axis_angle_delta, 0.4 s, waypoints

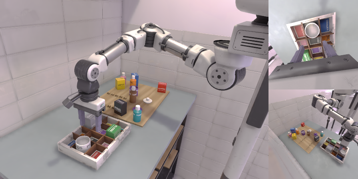R 605 328 115, 1 0 -100, 98 18 1, 64. Base. Camera 140 711 562, 52 -74 -44, -80 -60 6

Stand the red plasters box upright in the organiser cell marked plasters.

position: 0.8 -14.4 2.3; rotation: -0.06 0.12 0.99 2.9
base: 0.0 0.0 0.0
